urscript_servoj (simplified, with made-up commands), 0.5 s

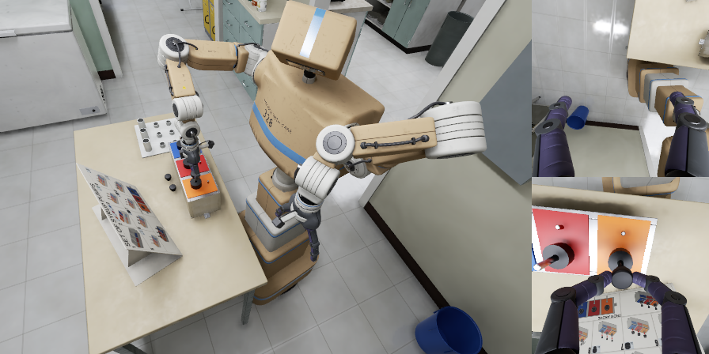R joints 105 16 -115 106 -66 8 96, 360 -153 223, 0 0 -100, 13 99 0, 21, tips 0 -17 144, 0 21 146. L joints -8 147 25 126 -53 46 -110, 288 334 442, 0 0 -100, 0 -100 0, 126, tips 0 74 146, 0 -74 147. Torso joints 591. Base. Camera 601 535 1093, -42 -47 -78, -82 57 10
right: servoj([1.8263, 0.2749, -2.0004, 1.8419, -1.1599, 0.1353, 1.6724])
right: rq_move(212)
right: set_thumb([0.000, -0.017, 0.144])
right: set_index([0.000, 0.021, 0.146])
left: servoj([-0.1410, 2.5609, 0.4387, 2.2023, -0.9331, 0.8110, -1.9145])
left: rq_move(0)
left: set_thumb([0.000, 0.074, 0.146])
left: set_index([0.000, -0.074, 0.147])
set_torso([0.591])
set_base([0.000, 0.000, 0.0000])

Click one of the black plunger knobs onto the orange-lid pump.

right: servoj([1.8283, 0.2750, -1.9984, 1.8491, -1.1639, 0.1345, 1.6788])
right: rq_move(176)
right: set_thumb([0.000, -0.028, 0.146])
right: set_index([0.000, 0.029, 0.146])
left: servoj([-0.1356, 2.5575, 0.4383, 2.2085, -0.9339, 0.8104, -1.9125])
left: set_thumb([0.000, 0.075, 0.146])
